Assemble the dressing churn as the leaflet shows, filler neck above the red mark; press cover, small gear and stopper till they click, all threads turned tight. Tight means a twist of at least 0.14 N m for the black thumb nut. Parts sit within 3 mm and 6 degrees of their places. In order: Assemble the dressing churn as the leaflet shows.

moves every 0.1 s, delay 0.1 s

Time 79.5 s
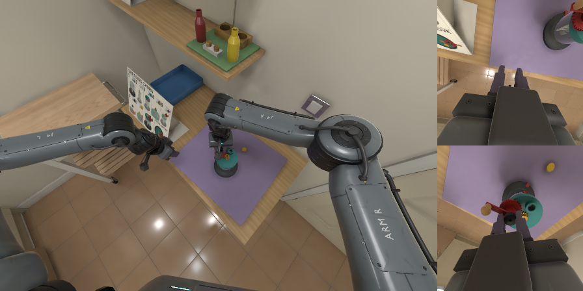C564 R502660321500600500600500493026e560569282 L449659318521595523574500433024e371568273

hold
R500499500500501500500
hold
hold
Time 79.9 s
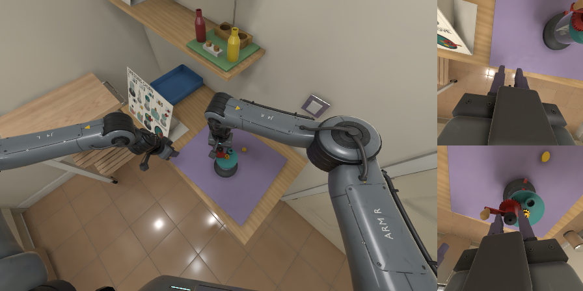C564 R502659321500600500599500483035e560569282 L449659318521595523574500433024e371568273

hold
hold
R500500500500486500500
R500500500500471500500
R499500500500460500500e496487500
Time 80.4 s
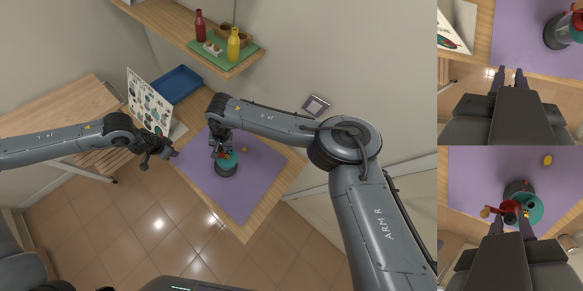C564 R502660321500600500600500498035e560568282 L449659318521595523574500433024e371568273

R500500500500452500500
R500500500500448500500
R501500500500447500500
R500500500500447500500e494482498
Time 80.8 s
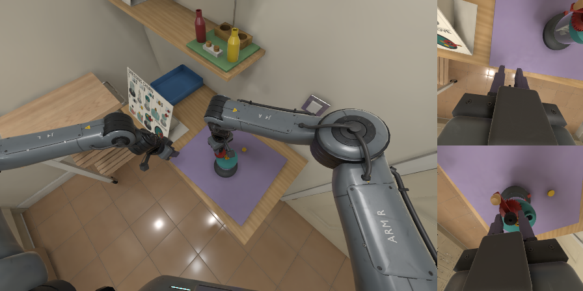C564 R502660321500600500569500572035e558562282 L449659318521595523574500433024e371568273

R500499500501447500500
R500499500500447500500
R500500500500447500500
R499500500500447500500e491484497
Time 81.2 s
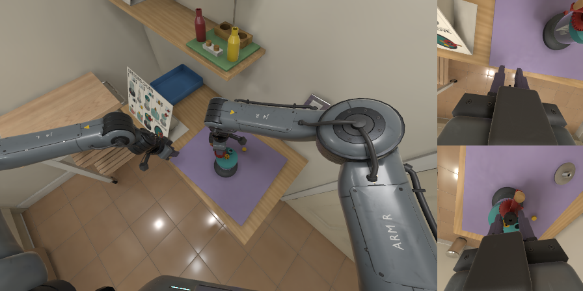C564 R502659321500600500495500600035e554555281 L449659318521595523574500433024e371568273

R500500500500448500500
R500499501500448500500e494491498
R500500500500447500500e499497499
R500500500500447500500e500497499
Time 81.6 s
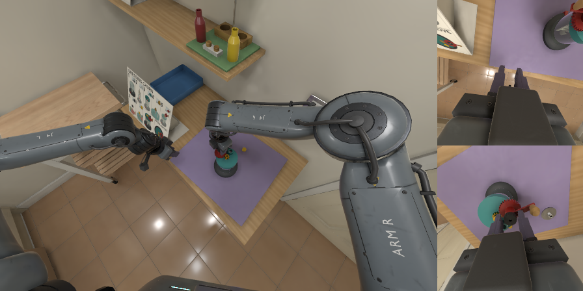C564 R501659321500600500432500573035e552551280 L449659318521595523574500433024e371568273

R501500499500447500500e501499500
R500500500500447500500e502500500
R500501500500447500500e501501500
R500500500500447500500e500500500
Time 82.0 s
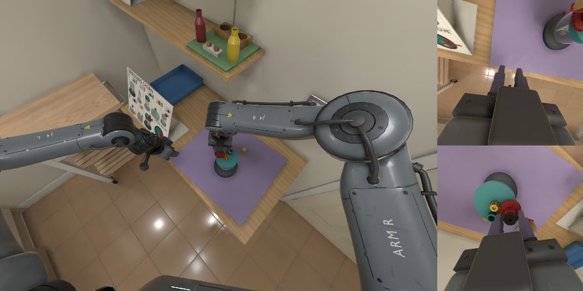C564 R502660321500600500400500491035e552550280 L449659318521595523574500433024e371568273

R500500500500447500500e500499500
R500500500500448500500e501500500
R500500500500448500500e501501500
R500500500500447500500e501500500
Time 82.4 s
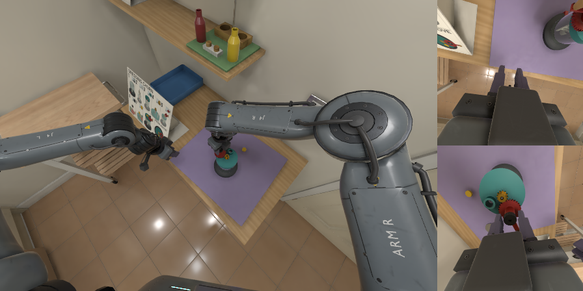C564 R502660321500600500437500422035e552550280 L449659318521595523574500433024e371568273

R500500500500448500500e500499500
R500500500500457500500
R500500500500468500500e501501500
R500500500500483500500
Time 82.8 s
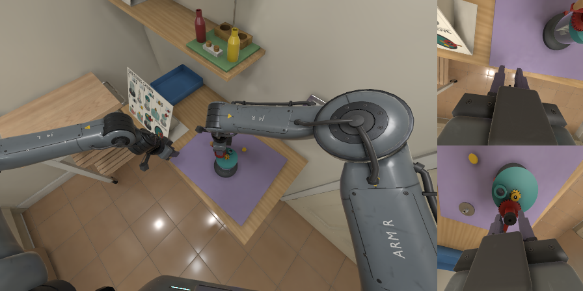C564 R502660321500600500493500400035e551550280 L449659318521595523574500433024e371568273

hold
R500500500500499500500
R500500500500500500484
hold
hold
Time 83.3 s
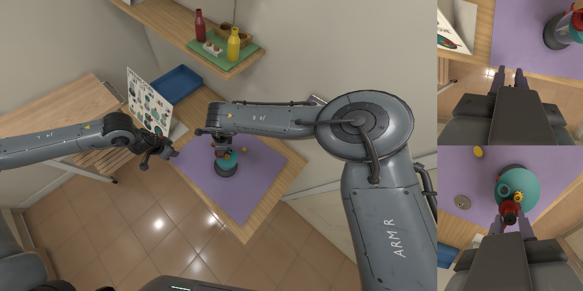C564 R502660321500600500503500400035e552550280 L449659318521595523574500433024e371568273

hold
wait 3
R500500500500500500493
hold
hold
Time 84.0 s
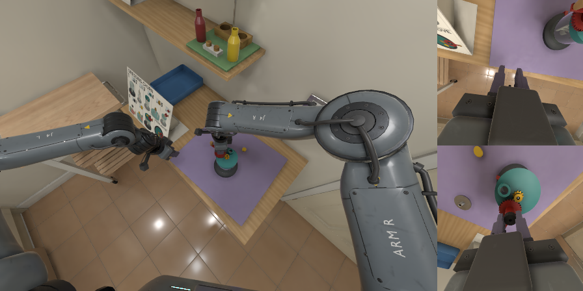C564 R502659321500600500502500400025e552550280 L449659318521595523574500433024e371568273

R500500500500508500500
R500501500500518500500
R500501500500533500500
R500501500500547500500
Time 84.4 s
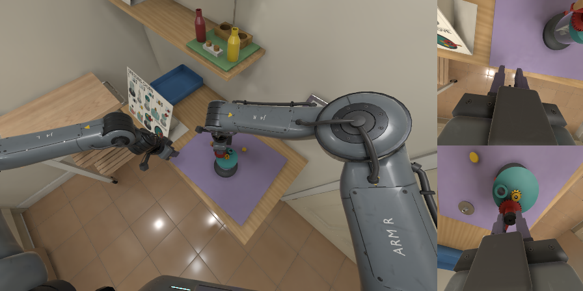C564 R502660321500600500483500401025e552551281 L449659318521595523574500433024e371568273

R500501500500553500500
R500501500500554501500
R500501500500554501500
R500501500500554500500
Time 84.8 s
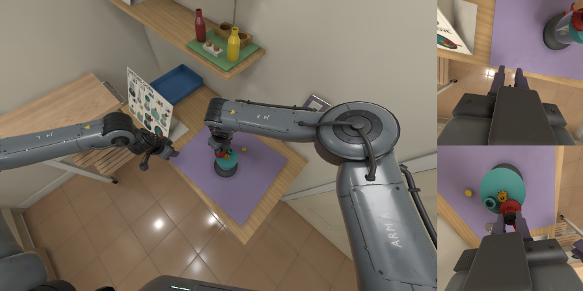C564 R502660321500600500412500452025e557560282 L449659318521595523574500433024e371568273

R500501500500554500500
R500501500500554500500e503506501
R500501500500555500500e499498500
R500501500500555500500e500499500
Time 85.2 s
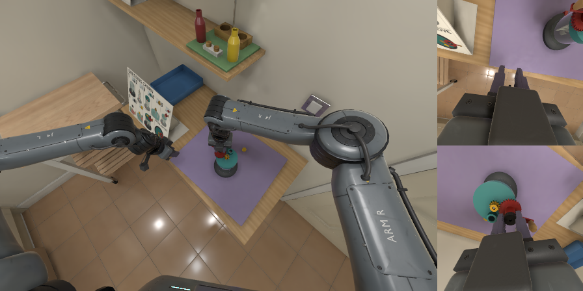C564 R502660321500600500402500522025e558564282 L449659318521595523574500433024e371568273

R500500500500554500500e500500500
R500500500500553501500e502501500
R500500500500554501500e502500500
R500500500500554500500e500500500
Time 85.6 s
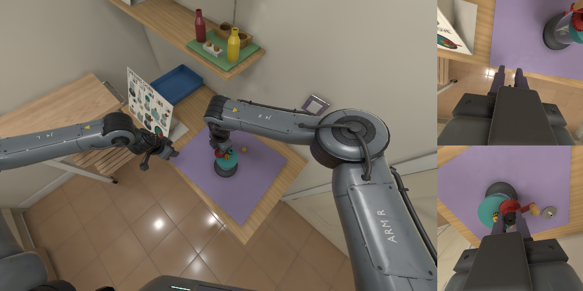C564 R502660321500600500459500591025e558564282 L449659318521595523574500433024e371568273

R500500500500554500500e500502500
R500500500500554500500e500500500
R500500500500554500500e500500500
R500500500500554500500e500501500
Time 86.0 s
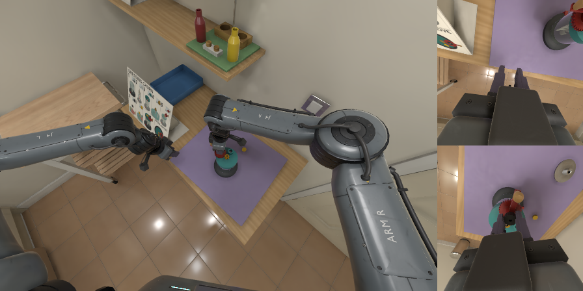C564 R502660321500600500529500596025e558564282 L449659318521595523574500433024e371568273

R500500500500555500500e501497500
R500500500500555500500e501502500
R500500500500554500500e500501500
R500500500500552500500
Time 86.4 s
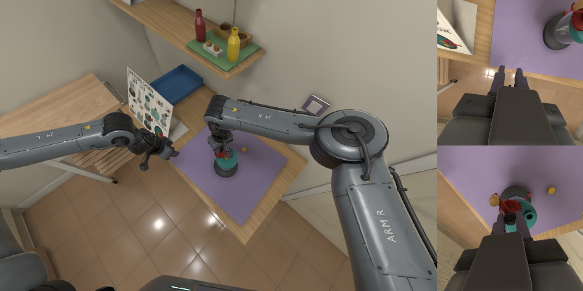C564 R502660321500600500590500543025e558564282 L449659318521595523574500433024e371568273

R500500500500544500500e502508500
R500500500500533500510
R500500500500518500509
hold
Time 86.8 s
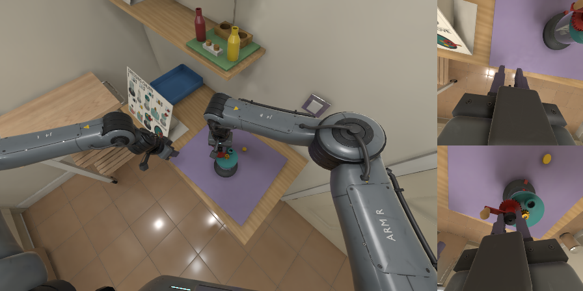C564 R502659321500600500599500484025e559566282 L449658318521595523574500433024e371568273

hold
hold
hold
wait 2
R500500500500487500500
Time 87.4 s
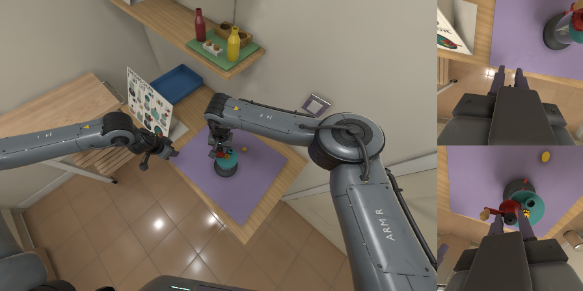C564 R502659321500600500599500484034e559566282 L449658318521595523574500433024e371568273

R500500500500472500500e498490500
R500500500500459500500
R500499500500451500500
R500500499500448500500e496486499
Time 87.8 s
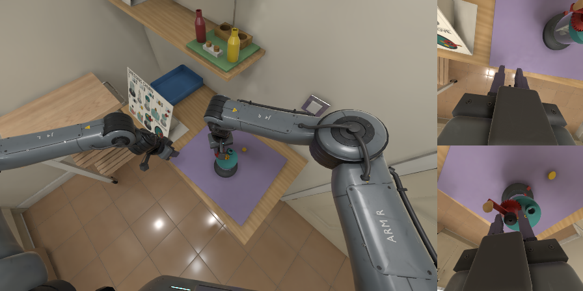C564 R502660321500600500595500531034e558564282 L449659318521595523574500433024e371568273

R500500500500447500500
R500500500500447500500e493485498
R500500500500448500500
R500499500500448500500e492483497
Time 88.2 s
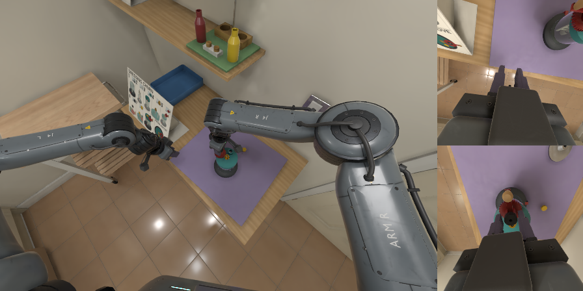C564 R502660321500600500544500590034e555558282 L449659318521595523574500433024e371568273

R499499500500447500500
R500500500500447500500
R501501500500447500500e496492498
R500500500500447500500e500498499
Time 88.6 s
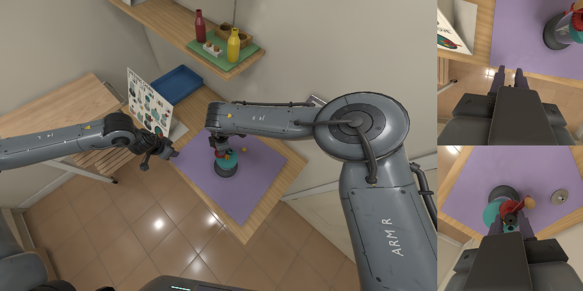C564 R501660321500600500456500590034e551551280 L449659318521595523574500433024e371568273

R500500500500447500500e501501500
R500500500500448500500e501500500
R500499501500448500500e500499500
R500500500500447500500e500500500
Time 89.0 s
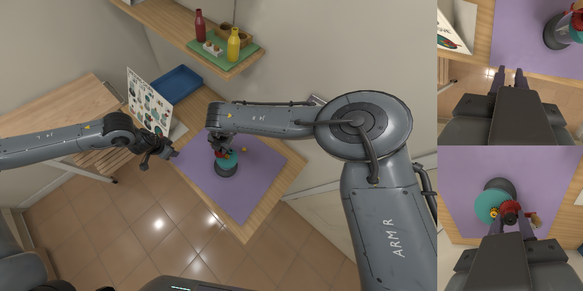C564 R501660321500600500405500531034e551550280 L449659318521595523574500433024e371568273

R500501500500447500500e501500500
R501500500500447500500e500499500
R500500500500447500500e500500500
R500500500500447500500e500500500
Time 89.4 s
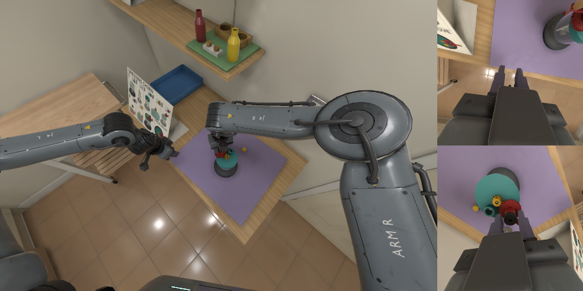C564 R502660321500600500408500462034e551550280 L449659318521595523574500433024e371568273

R500500500500447500500e501500500
R500500500500447500500e500500500
R500500500500449500500e500500500
R500500500500457500500e501500500
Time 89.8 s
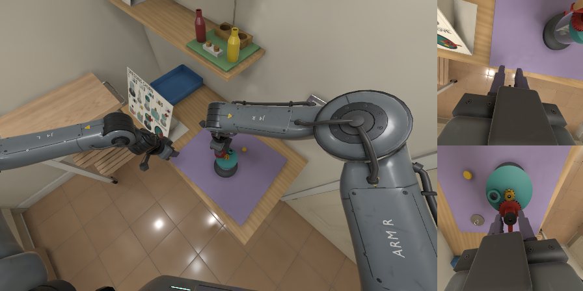C564 R502660321500600500463500407034e551550280 L449659318521595523574500433024e371568273

R500500500500468500500e501500500
R500500500500483500500
hold
R500500500500499500500
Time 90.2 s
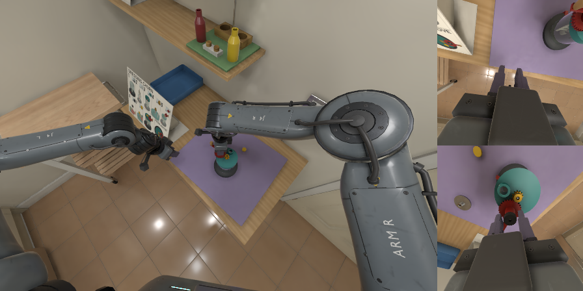C564 R502660321500600500502500400034e552550280 L449659318521595523574500433024e371568273

R500500500500500500484
hold
hold
hold
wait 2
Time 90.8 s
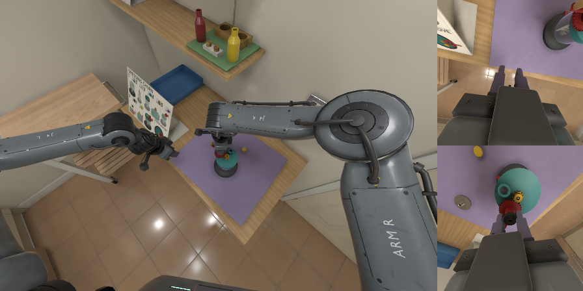C564 R502660321500600500502500400026e551550280 L449659318521595523574500433024e371568273

hold
R500500500499500500492
hold
R500500500500500500500
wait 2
R499501499500508500500
R499501498500518500500
R499501498500533500500
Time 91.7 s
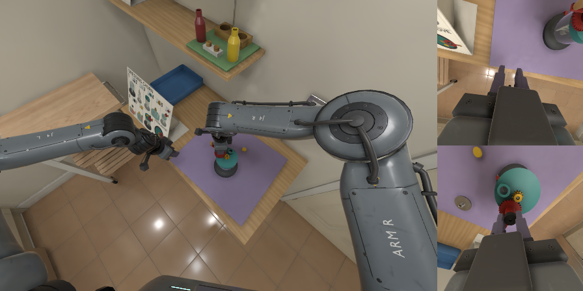C564 R502660321500600500497500400026e552550280 L449659318521595523574500433024e371568273

R499501498500547500500
R499501498500553500500
R499501498500554500500
R499501498500554500500
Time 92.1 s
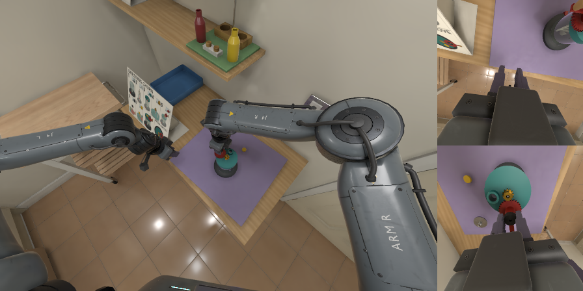C564 R502660321500600500431500427026e556558282 L449659318521595523574500433024e371568273

R499501498500555501500
R499501498500555500500
R499501498500555500500e501506500
R499501498500554501500e502502500
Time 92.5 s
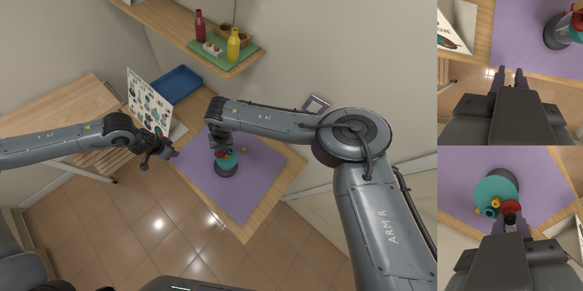C564 R502660321500600500400500502026e558563282 L449659318521595523574500433024e371568273

R499501498499554500500e501501501
R499501498499555500500e498500500
R499501498500555501500e502501500
R499501498500554501500e502501500
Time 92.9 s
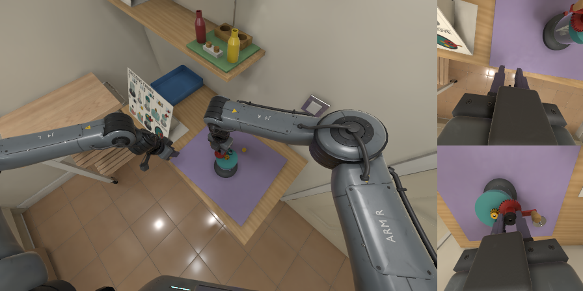C564 R502660321500600500426500567026e558564282 L449659318521595523574500433024e371568273

R499501498499554500500e499502500
R499501498500554500500e500502500
R499500498500555501500e501499500
R499500498500555501500e501498500
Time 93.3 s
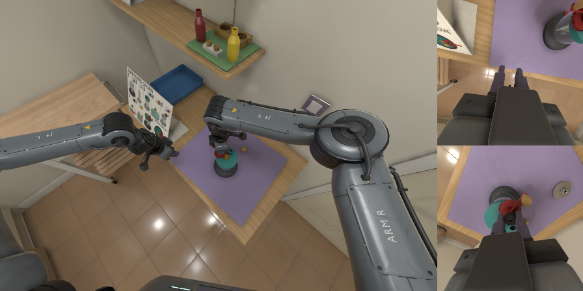C564 R502660321500600500509500600026e558564282 L449659318521595523574500433024e371568273

R499501498500554500500e501499500
R499500498499554500500e500501500
R499500498499554500500e499502500
R499500498500554500500
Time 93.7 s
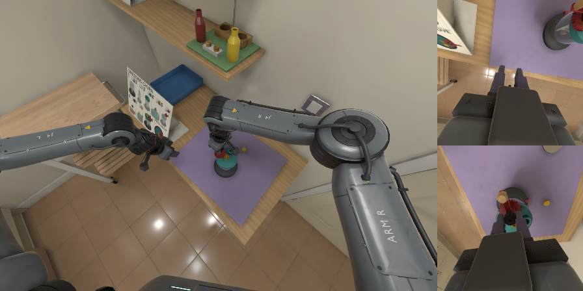C564 R502660321500600500573500569026e558564282 L449659318521595523574500433024e371568273

R499500498500553501500
R499500498500545501500e503510500
R499500499499534500500 Le501498501
R499500500499519500500e499503500
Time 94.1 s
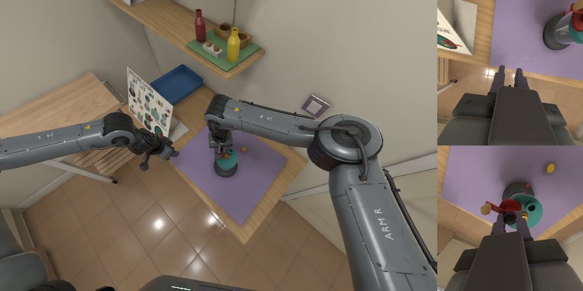C564 R502661321500600500600500500026e559569283 L449660318521595523574500433024e371568273

R499500500
hold
hold
R499500500501501500510
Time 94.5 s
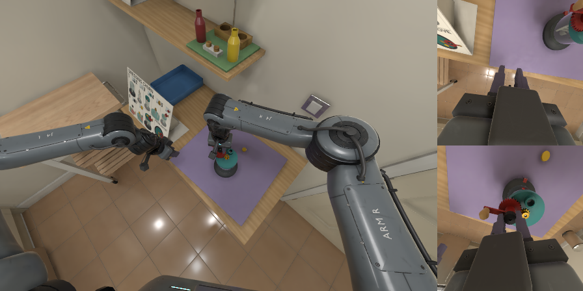C564 R501660320500600500599500485025e559569282 L449659318521595523574500433024e371568273

R499500500501501500509
hold
hold
hold
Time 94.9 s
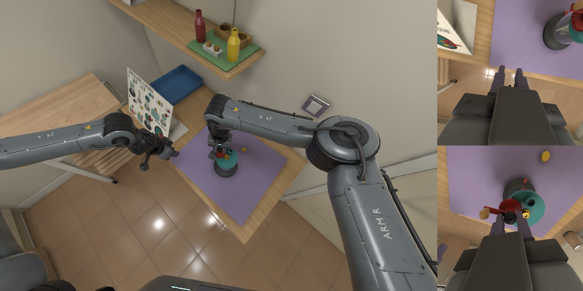C564 R501660320500600500599500484036e559569282 L449659318521595523574500433024e371568273

hold
hold
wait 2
R501491500500499500500e502490500
R503482501501498500500e503480499
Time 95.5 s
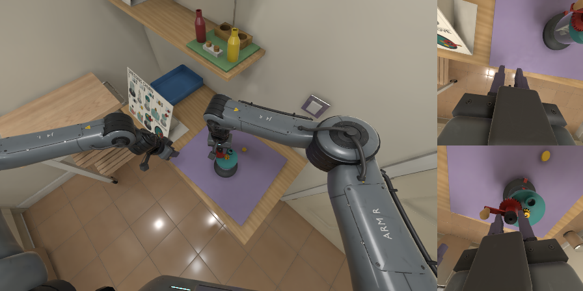C564 R501659320500600500599500484034e559567282 L448659318521595523574500433024e371568273

R511477506504494500500e512478498
R521479510507489500505e524479496
R534496515510484500500
R542514518512481500508
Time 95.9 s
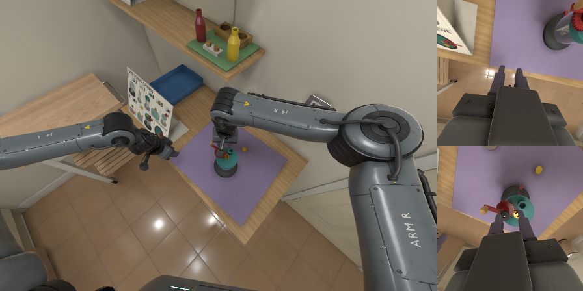C564 R510651325500599511600500500034e569559281 L448659318521595523574500433024e371567273

R544524519512480501500
R543526519512480502510
R541529517512481503500e543512486
R537533515511483504500e537515486
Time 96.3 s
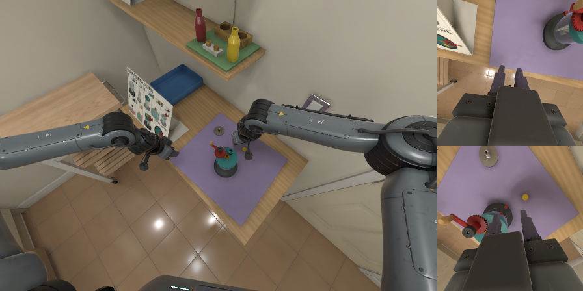C564 R529663333492596527595500530044e589563275 L449659318521595523574500433024e371567273

R529540513508486503500
R521544509506490503500
R512542505504494502500
R506537502502497501500e499522499
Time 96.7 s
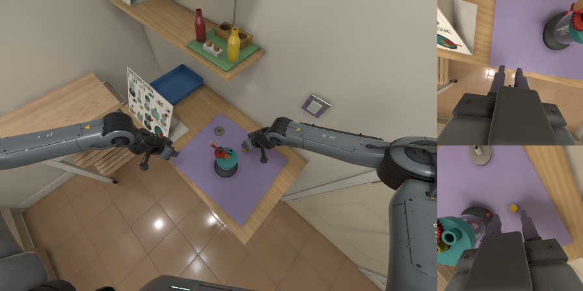C564 R539681336483593534589500545044e597574272 L449659318521595523574500433024e371568273

R500528502e493516502
R499518501
R500508500
R501503499
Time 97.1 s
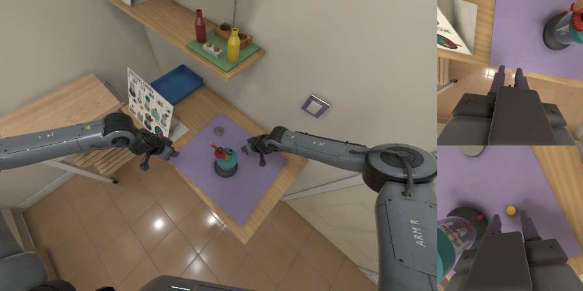C564 R539690337482592534589500546044e595580272 L448660318521595523574500433024e371568273

R500500500
hold
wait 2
R498506504
R497513507
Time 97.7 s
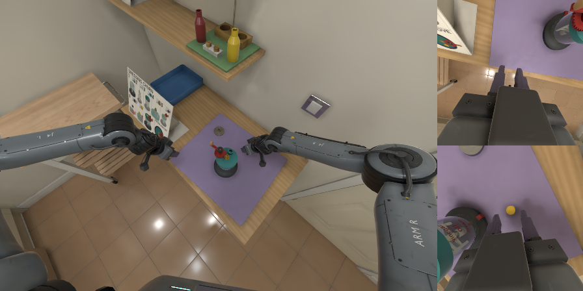C564 R539690337482592535589500546044e595580272 L449659318521595523574500433024e371568273

R495519508
R496521508
R497518506e493519499
R499513503
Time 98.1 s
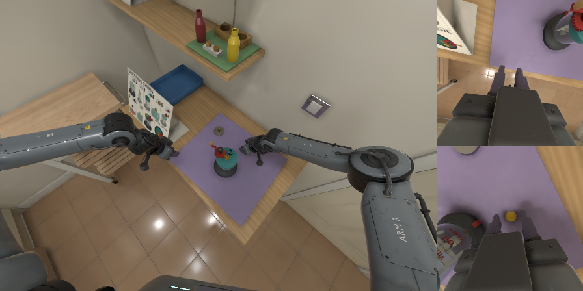C564 R538698340482592534589500546044e590586273 L449659318521595523574500433024e371568273

R500507500
hold
hold
R500500500500500500460
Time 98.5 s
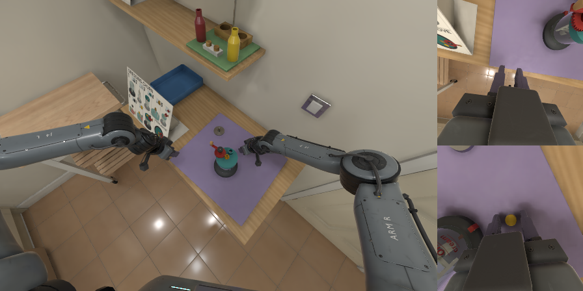C564 R537701341482592534589500546044e589589273 L449659318521595523574500433024e371567273

R500500500500500500460
R500500500500500500460
hold
R500500500500500500466
hold
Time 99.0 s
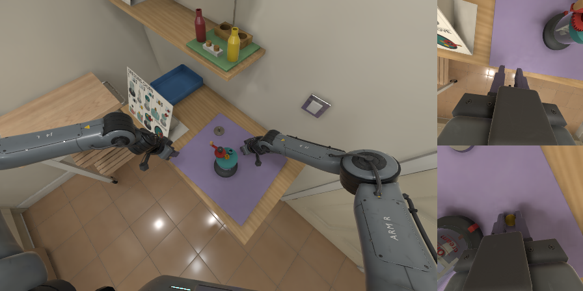C564 R537701341482592534589500546023e589589273 L449659318521595523574500433024e371568273

hold
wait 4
R500491500500501500500
R500480500500502500500
R500468500500504500500
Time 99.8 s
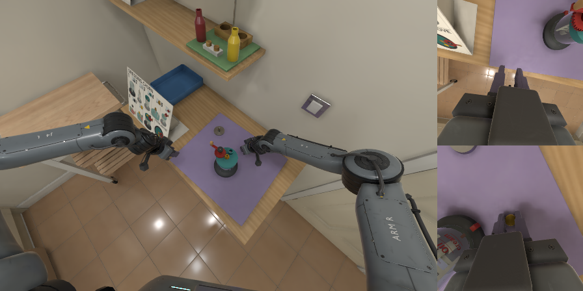C564 R537698341483592535589500545023e589589273 L448659318521595523574500433024e371567273

R499459499500505500500
R497451498500506500500e511470499
R495447496500507500500e507469500
R487449490500509500500e502470501
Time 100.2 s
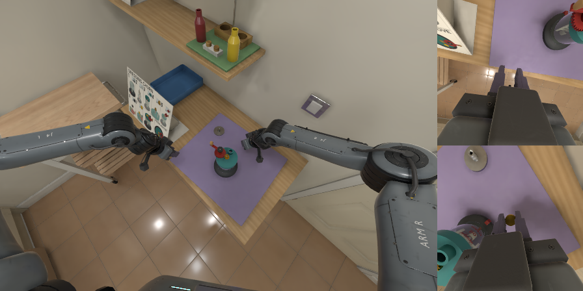C564 R536679340485592537593500537023e595579272 L449659318521595523574500433024e371568273

R478456483499511500500
R468466476499513500500
R463476472500515500500
R465484473500514499500
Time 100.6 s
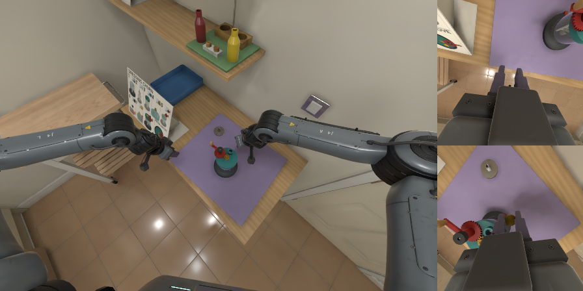C564 R526662332492592538598500520023e593569274 L449660318521595523574500433024e371568273

R471489477499511499500
R481498486499507500500e480499507
R491507493500503500500e489503504
R497508497e495503502
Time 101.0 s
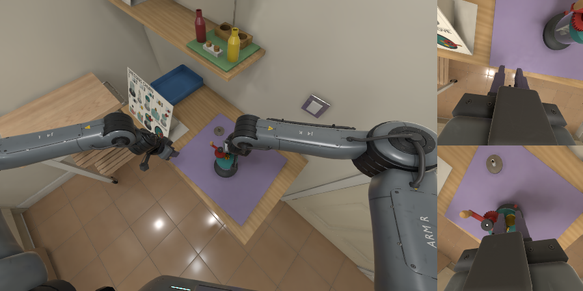C564 R515659324498592539600500506023e582567278 L449659318521595523574500433024e371567273

hold
hold
hold
hold
hold
